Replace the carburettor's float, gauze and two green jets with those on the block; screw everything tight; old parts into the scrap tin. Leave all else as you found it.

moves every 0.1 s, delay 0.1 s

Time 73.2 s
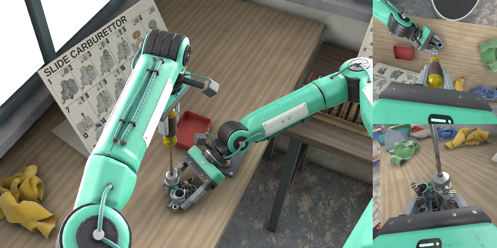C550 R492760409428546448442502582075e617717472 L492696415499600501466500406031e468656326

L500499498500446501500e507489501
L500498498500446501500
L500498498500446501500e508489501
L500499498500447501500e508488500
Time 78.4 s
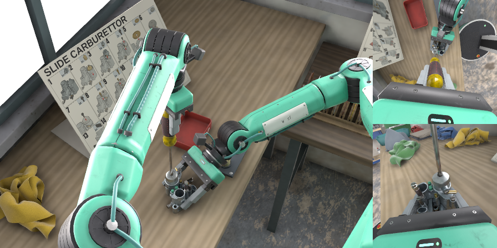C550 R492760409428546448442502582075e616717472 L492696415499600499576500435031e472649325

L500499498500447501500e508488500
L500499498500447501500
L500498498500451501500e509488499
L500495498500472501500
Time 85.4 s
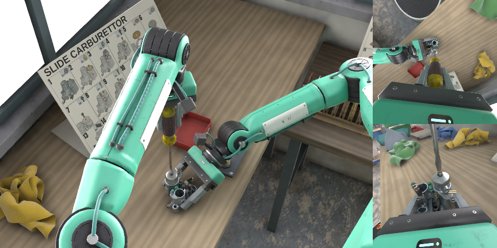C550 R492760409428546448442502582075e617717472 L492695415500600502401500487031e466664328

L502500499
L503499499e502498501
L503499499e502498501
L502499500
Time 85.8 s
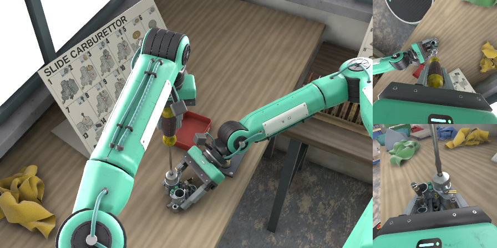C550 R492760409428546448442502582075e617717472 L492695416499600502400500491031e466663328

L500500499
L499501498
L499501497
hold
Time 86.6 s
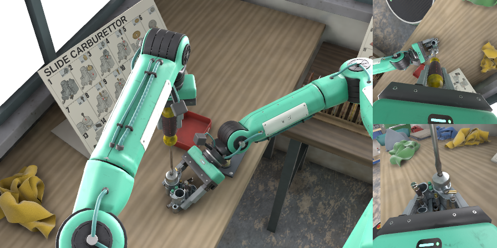C550 R492760409428546448442502582075e617717472 L492695415500600502400500491031e466663328

L500498499
L499500499
hold
L499500498
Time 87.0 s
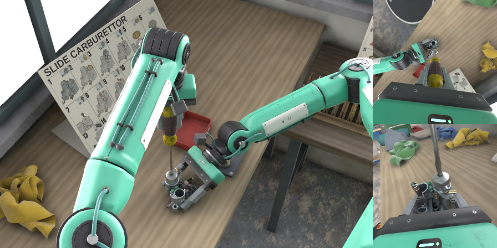C550 R492760409428546448442501582075e617717472 L492695416500600502400500491031e466663328

L499499497
L498499497
L498499497
L499500498
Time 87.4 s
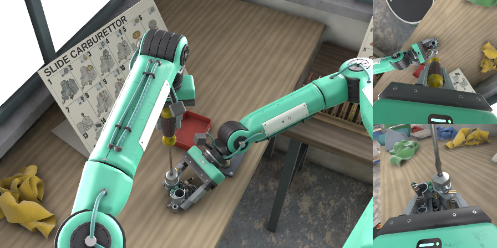C550 R492760409428546448442502582075e617717472 L491695415501600502400501491031e465664327

L501501499
hold
hold
hold
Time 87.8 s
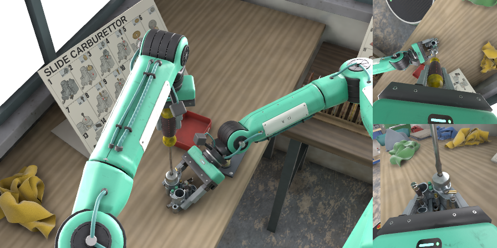C550 R492760409428546448442502582075e617717472 L492696416500600502400500491031e466664328

L500499498500478501500e502495500
L500499498500456501500
L500499498500447501500e504490499
L500499498500447501500
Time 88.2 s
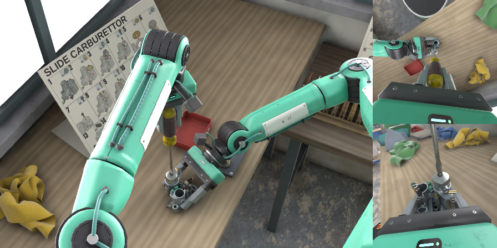C550 R492760409428546448442502582075e617717472 L492696415499600502418500442031e466661327

L500499498500446501500e505490500
L500499498500446501500
L500498498500447501500e506489500
L500498498500447501500
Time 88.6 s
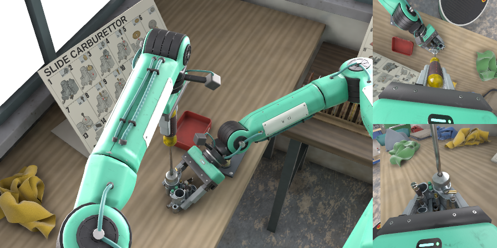C550 R492760409428546448442502582075e617717472 L492696415498600501485500401031e468656326

L500499498500446501500e507489500
L500499498500446501500
L500498498500447501500e507489500
L500498498500447501500
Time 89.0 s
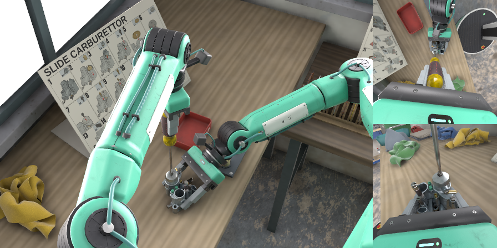C550 R492760409428546448442502582075e617717472 L492696415499600499561500421031e471651326

L500499498500446501500e508488500
L500499498500446501500
L500498498500446501500e508489499
L500498498500451501500
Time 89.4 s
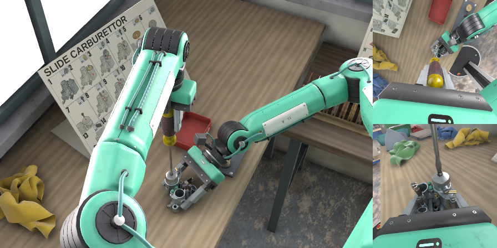C550 R492760409428546448442501582075e616717472 L492696415500600498599500490031e474646325

L500495498500473501500
L500492498500499501500e504496501
L500494498500525501500e500503502
L500497498500544500500e495511504
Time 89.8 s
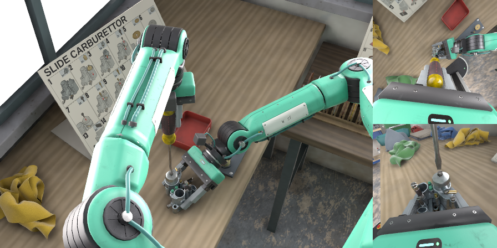C550 R492760409428546448442501582075e616717472 L492694415499600498600501497031e475644324

L499499499500551500500
L499499499500552500500e493513504
L501499498500552500500
L501499498500552499500e494512503
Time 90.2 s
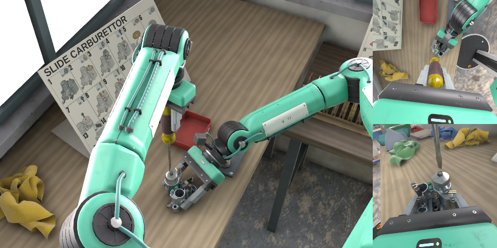C550 R492760409428546448442501582075e617717472 L492694415498600499569501428031e472650325

L500499499499552500500
L500499499500552500500e495512504
L501500499500553500500
L500499498500552500500e495512503
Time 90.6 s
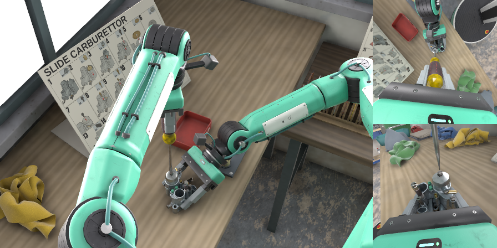C550 R492760409428546448442501582075e617717472 L491694415498600500498500400031e469655326

L500500498500552500500
L501500498500553499500e495512502
L501500499500553499500
L501499499500552500500e497511503
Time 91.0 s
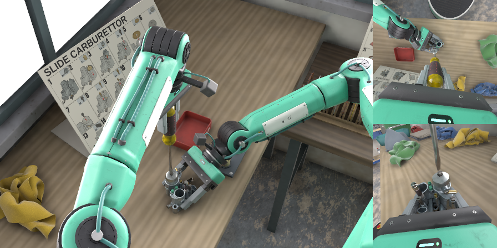C550 R492760409428546448442501582075e617717472 L492694415499600501427500431031e467660327

L500500498500552500500
L500500498500549500500e497511503
L500501499500531500500
hold
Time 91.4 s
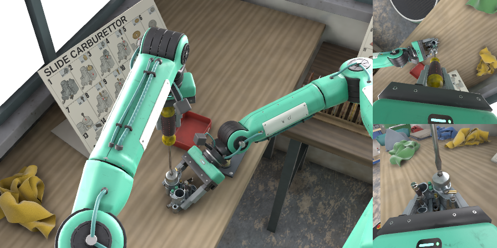C550 R492760409428546448442501582075e617717472 L491695415500600502401500490031e466663328

L502500499
L502499499
L503499499
L503500500
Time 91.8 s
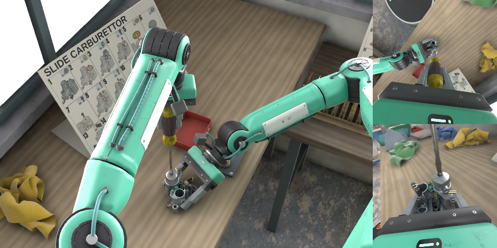C550 R492760409428546448442502582075e617717472 L492695416499600502400500491031e466663328

L501500499
L499500498501501499500
hold
hold
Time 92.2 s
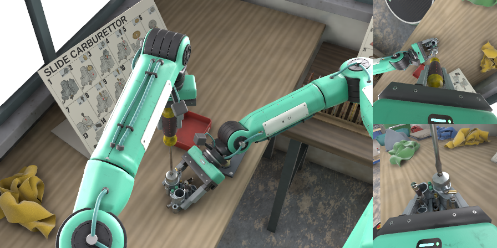C550 R492760409428546448442502582075e617717472 L492696416500600502400500491031e466664328

hold
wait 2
L500499498500477500500e502495499
L500499498501455500500
L500499498501447500500e503491498
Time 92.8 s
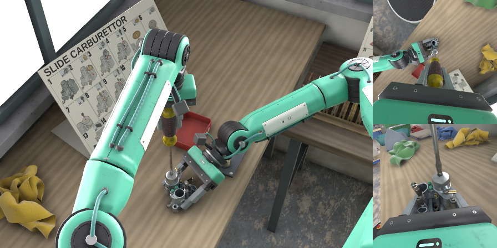C550 R492760409428546448442502582075e617717472 L492696416499600502405500469031e466662327

L500499498500447500500
L500499498500447500500e504491500
L500499498500447500500
L500499498500446500500e505490500
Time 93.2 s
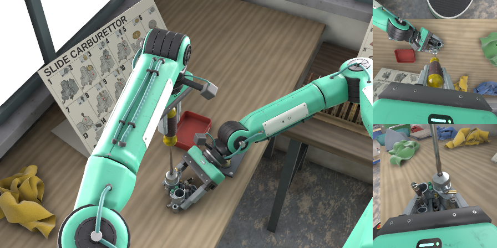C550 R492760409428546448442502582075e617717472 L492696415498600501456500410031e468658327

L500499498500446500500
L500498498500446501500e507490501
L500498498500446501500
L500499498500446501500e507489500
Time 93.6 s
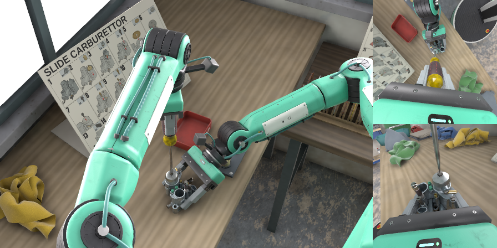C550 R492760409428546448442502582075e617717472 L492696415498600499535500406031e470653326

L500499498500447501500
L500498498500447501500e508488500
L500498498500446501500
L500498498500446501500e508488499
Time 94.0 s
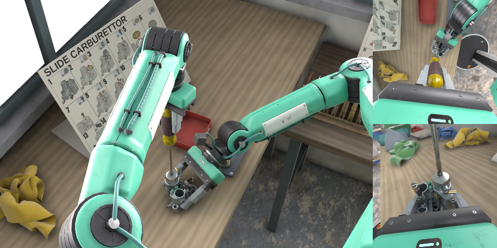C550 R492760409428546448442501582075e616717472 L492696415500600498592500460031e473648325

L500498498501451501500
L500495498500473501500
L500492498500499501500
L499494498500525501500e499504503
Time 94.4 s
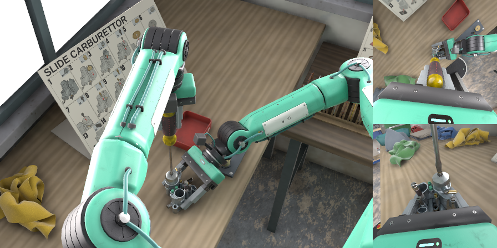C550 R492760409428546448442501582075e616717472 L492695415500600498599500513031e475645325

L500497498500544500500e496509503
L500499499500551499500
L500499499500552500500e493514504
L500499498500552500500
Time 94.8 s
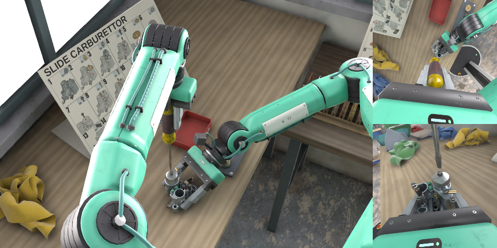C550 R492760409428546448442501582075e617717472 L492694415499600498587500451031e472649325

L501499498500552500500e495511503
L500500498500552500500
L500499499500552500500e495512504
L500499499500553500500
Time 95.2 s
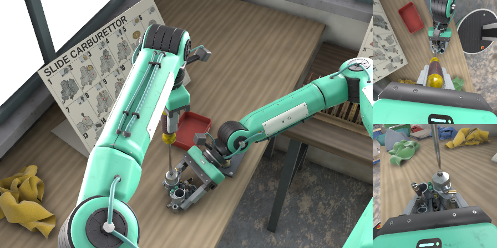C550 R492760409428546448442501582075e617717472 L492694415498600500527500404031e469654326

L501499499500553500500e496512504
L501500498500552500500
L501500498500552500500e496511503
L500501498500552500500
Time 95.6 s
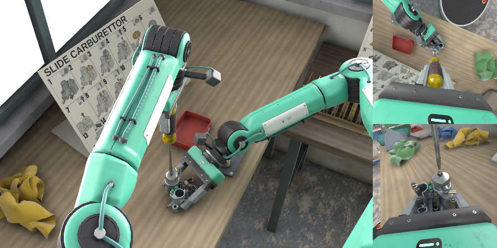C550 R492760409428546448442501582075e617717472 L492694415498600501451500413031e467659327

L500500499500552500500e497511503
L500500499500553500500
L500499498500549500500e498510504
L501500498500530500500
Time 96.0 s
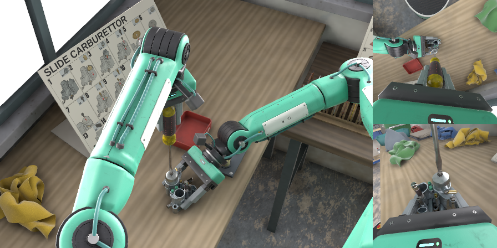C550 R492760409428546448442501582075e617717472 L491695415499600502404500473031e466663328

L501501498500511500500
L501500499
L502499500
L503499500
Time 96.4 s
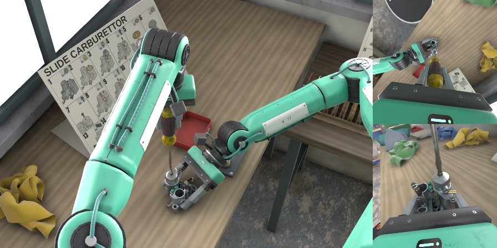C550 R492760409428546448442502582075e617717472 L492695415499600502400500491031e466664328

L503500499
L501500498
L499500498
L499500498
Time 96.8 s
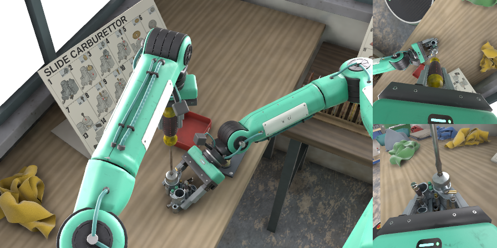C550 R492760409428546448442501582075e617717472 L492695416499600502400499491031e466664328

L500499498500500499500
hold
hold
L500499498500479500500
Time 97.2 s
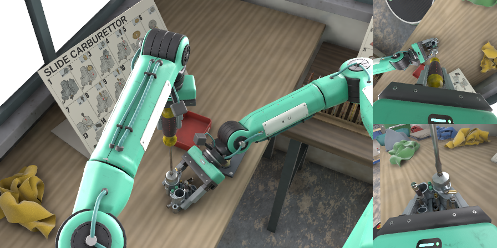C550 R492760409428546448442502582075e617717472 L492696416500600502400500491031e466664328

L499499498500458500500e502493499
L499498498500450500500
L500498498500449500500e504490499
L500499498500449501500
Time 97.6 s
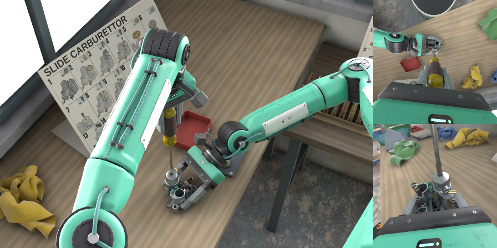C550 R492760409428546448442501582075e617717472 L492696416499600501429500430031e467660327

L500498498500449501500e505490500
L500499498500449501500
L500498497500449501500e505490500
L500499498500449501500
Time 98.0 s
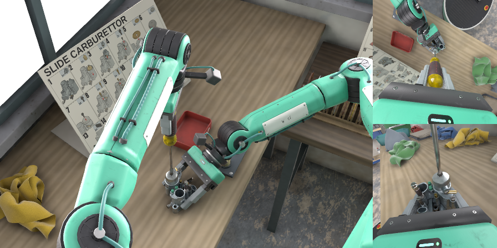C550 R492760409428546448442501582075e617717472 L492695415498600500498500400031e468656326

L500498498500449501500e506490500
L500499498500449501500e507489500
L500499498500449501500
L500499498500449501500e507490499
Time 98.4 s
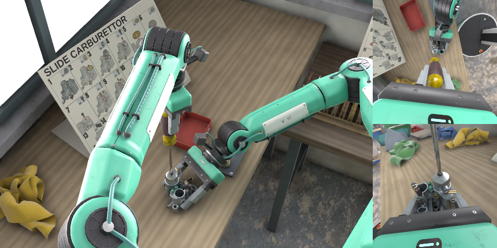C550 R492760409428546448442502582075e616717472 L492695415499600498568500426031e471652326

L500498498501449501500
L501498498501449501500e507489499
L500499498500449501500
L500498498500449501500e508488499
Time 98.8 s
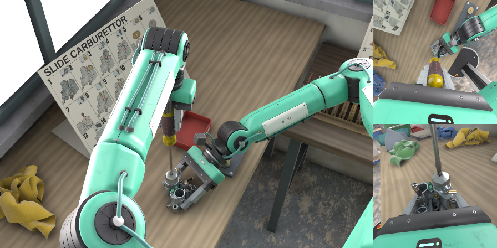C550 R492760409428546448442501582075e616717472 L492695415500600498600500494031e473647325

L500498498500449501500
L500498498500449501500e509488499
L500499499500449501500
L500498498500449501500e511487499
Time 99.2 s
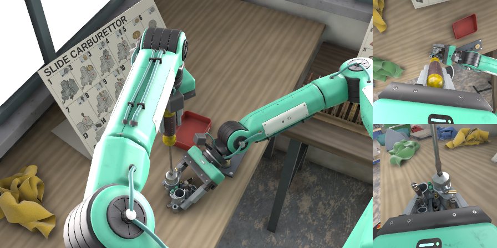C550 R492760409428546448442501582075e616717472 L492695415502600499576500565031e477641324

L500499498500453501500
L500498498500471501500
L500499498500489500500
hold
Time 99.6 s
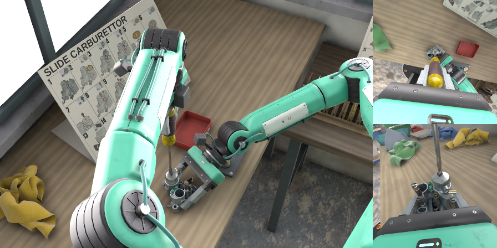C550 R492760409428546448442501582075e616717472 L492695415502600499539500592031e479638323

L501499498
L501498498
L501494499
L501490498499504500500
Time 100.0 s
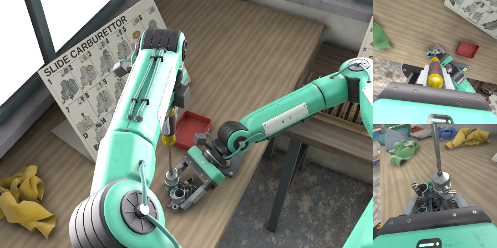C550 R492760409428546448442501582075e617717472 L492695415502600499539500592031e479637323

L503492493500521500500e498501499
L505497488500539500500e491505494
L506499485500547500500e487509494
L506499486500549500500e487511495
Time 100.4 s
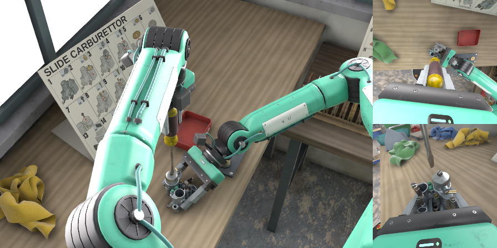C550 R492760409428546448442501582075e617717472 L494693412501600499578500563031e477639320

L504502491500549499500e488515499
L502505496499549499500e489518504
L500507499499550500500e490518506
L500507499500550500500e490517505
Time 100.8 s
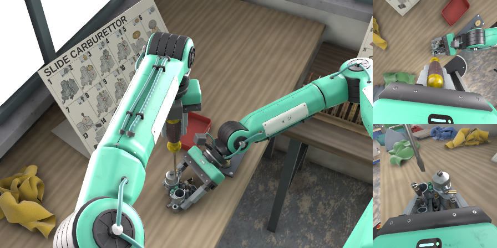C550 R492760409428546448442502582075e617717472 L495695410500600498600500493031e472645321

L501507498500549500500e491517504
L501506498500549500500e492517504
L500506499500549500500e492517504
L500505499500549500500e492516503
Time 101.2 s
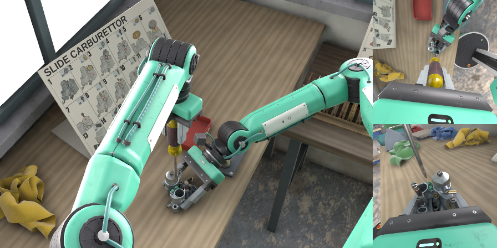C550 R492760409428546448442501582075e617717472 L495698410498600498569500428031e468652322

L500505499500549500500e493516503
L500505498500550500500e493516503
L501504498500550500500e494515502
L500503499500549500500e495514503
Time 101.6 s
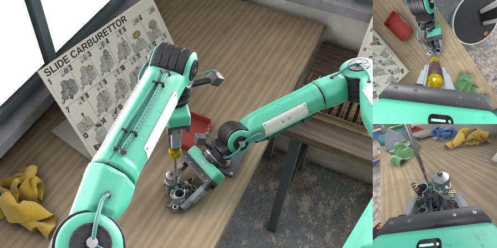C550 R492760409428546448442502582075e617717472 L495701410498600500502500400031e465658322

L501503499500549499500
L501502499500550499500e495514503
L500502498500550500500
L501501498500549500500e496513502
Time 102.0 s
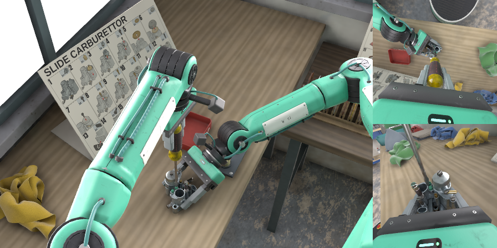C550 R492760409428546448442502582075e617717472 L495702410499600501433500425031e463664323

L501501499500549500500
L501499499500546500500e498509502
L501499499500529500500
hold
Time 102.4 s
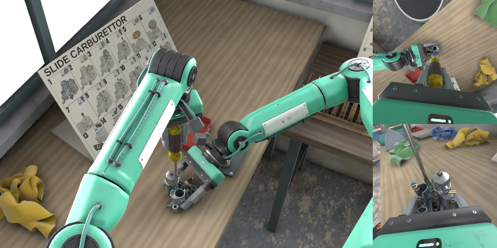C550 R492760409428546448442501582075e617717472 L495703410499600502403500478031e462667324

L500499498500502500500
hold
hold
L500500499
L500500500501500500500
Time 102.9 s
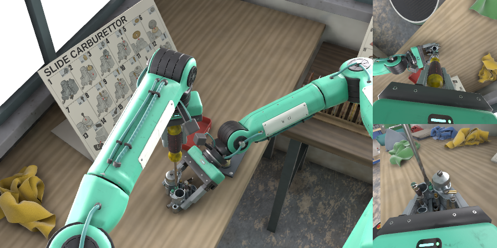C550 R492760409428546448442501582075e617717472 L495703410499600502402500479031e462667324

L500501500
hold
L501500499
L502499499
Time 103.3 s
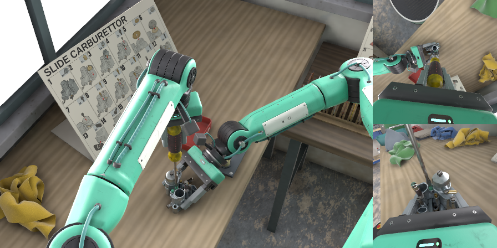C550 R492760409428546448442501582075e617717472 L495704410499600502402500479031e462668324

L503499500
L503499500
L501500499
L500501498
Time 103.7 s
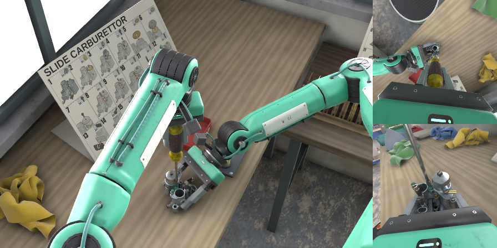C550 R492760409428546448442502582075e617717472 L495704411498600502402499479031e462668325

hold
L500499498
hold
hold
L500499498500479499500
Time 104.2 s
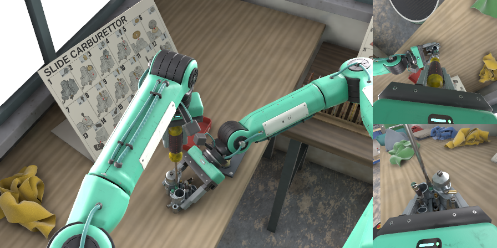C550 R492760409428546448442502582075e617717472 L495704411499600502402500479031e462668325

L500499498500458499500e502493498
L500499498501450499500
L500499498501449500500e503490499
L500499498500449500500
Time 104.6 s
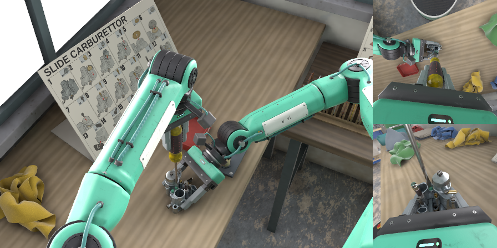C550 R492760409428546448442502582075e617717472 L495704410499600502430500429031e463664323

L500499499500449500500e504490500
L500499498500449500500
L501499498500450500500e505489500
L501499498500450500500
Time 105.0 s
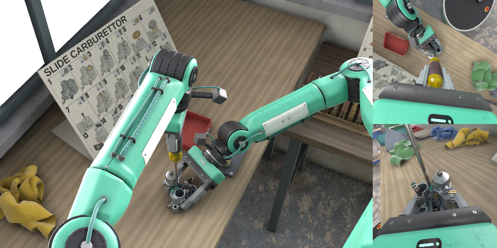C550 R492760409428546448442502582075e617717472 L495704410498600500499500400031e464659323

L500499498500450500500e505490500
L500499498500449500500
L500499498500449500500e506489500
L500499498500449500500
